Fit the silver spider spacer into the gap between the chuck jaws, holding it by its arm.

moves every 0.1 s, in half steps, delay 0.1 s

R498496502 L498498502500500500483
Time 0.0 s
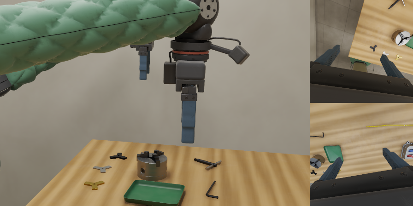C514 R516559432500600500493500400110e405525374 L495559575500600500493500400110e454525693

L494502496500498500500
L489510484500492500465
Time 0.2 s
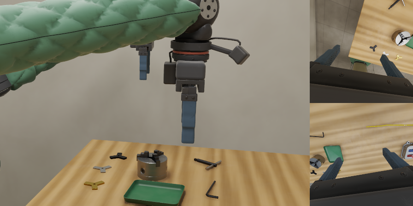C514 R516559432500600500493500400110e405525374 L495559574500600500494500400094e455525692

L482522469500486500500
L476534455500480500483
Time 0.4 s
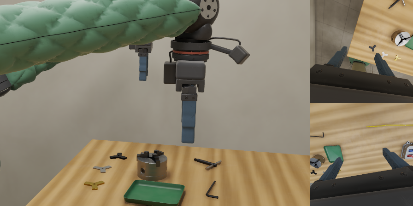C514 R516559432500600500493500400110e405525374 L494561571500600501498501400075e456524690

L469544441500474500500
L463554432498468500482e536496448
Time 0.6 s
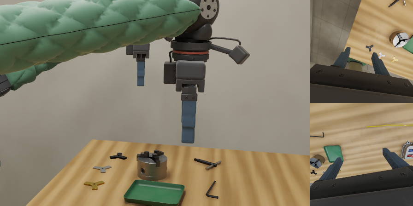C514 R516559432500600500493500400110e405525374 L491566565500600501508501400058e459524687

L460560426498466500500e539494442
L460562424498466498483
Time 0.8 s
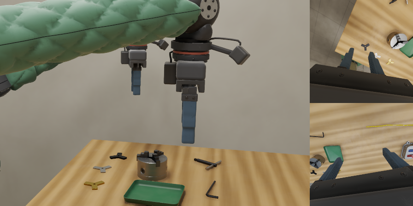C514 R516560432500600500493500400110e405525374 L487573558500600500520500402040e462523681

L460568426500464500500
L460570428498464500500
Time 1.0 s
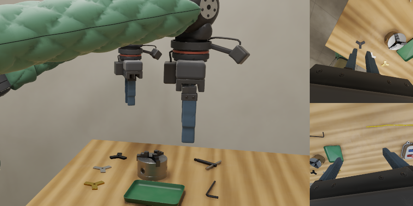C514 R516559432500600500493500400110e405525374 L483580549500600501532501405023e467522674

L463574434498466500500
L465578438498466500500e539510430
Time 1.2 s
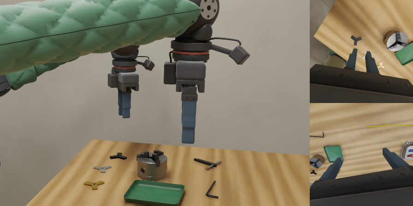C514 R516559432500600500493500400110e405525374 L479588542500600500544500410023e471523668

L469580447500466500500
L474580455498468500500
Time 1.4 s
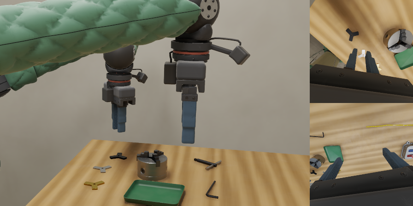C514 R516559432500600500493500400110e405525374 L476596536500600501554501416023e474523661

L481572471498476498500
L489558486498484498500
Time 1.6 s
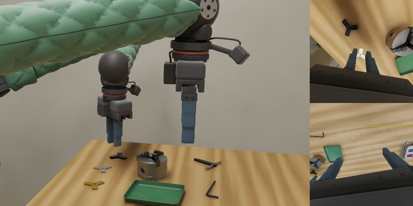C514 R516559432500600500493500400110e405525374 L474604533500600500562500422023e477526657

L494542496500492500500
L496528500
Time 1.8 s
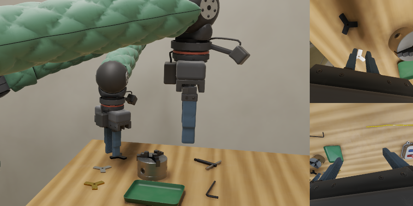C514 R516559432500600500493500400110e405525374 L474609532500600500565500424023e478528655

L498518500
L498510502
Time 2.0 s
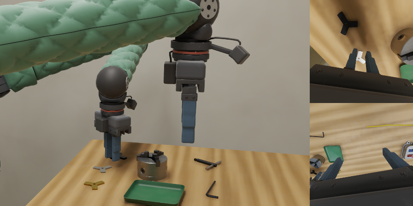C514 R516559432500600500493500400110e405525374 L474612532500600500565500424023e479529655

L498504502
hold
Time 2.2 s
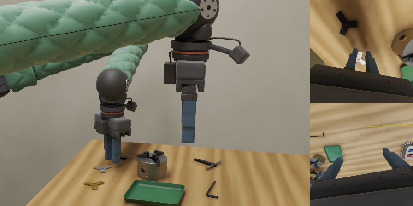C514 R516559432500600500493500400110e405525374 L474613532500600500565500424023e479530655

hold
L498498502
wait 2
L496496504
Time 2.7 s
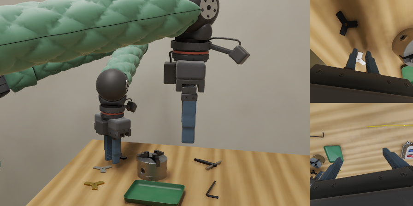C514 R516559432500600500493500400110e405525374 L474613532500600500565500424023e479530655

hold
hold
